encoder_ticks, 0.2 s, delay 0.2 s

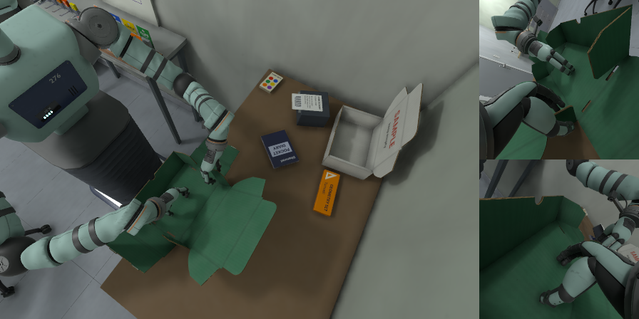R joints 63 39 -50 91 100 -71 -22, 527 -38 794, 14 2 -99, -1 100 2, 61, tips 10 2 104, 18 76 105, 3 75 105. L joints 54 26 -15 86 94 -103 -28, 586 103 836, 26 0 -97, -1 100 0, 29, tips 13 -18 105, 18 -59 105, 4 -59 105. Torso joints 178. Base. Camera 806 -107 1574, -22 37 -90, 85 53 1
2762,2494,1474,3086,3187,1239,1797,61,10,2,104,18,76,105,3,75,105,2659,2338,1873,3022,3119,879,1735,29,13,-18,105,18,-59,105,4,-59,105,178,0,0,2048

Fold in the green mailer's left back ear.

2753,2491,1477,3076,3186,1246,1780,58,12,4,104,18,74,105,3,76,105,2661,2326,1881,3020,3112,869,1739,14,13,-25,105,18,-51,105,4,-51,105,177,0,0,2048
